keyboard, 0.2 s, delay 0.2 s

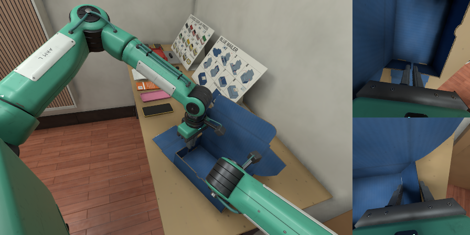R 245 528 258, 49 82 32, 67 -12 -73, 46. L 98 506 404, 4 100 2, -75 5 -66, 8. Base. Camera 573, 6 68 73, 100 -8 0

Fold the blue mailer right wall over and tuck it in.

R> d4 f1 s4 l1 x16 L> z6
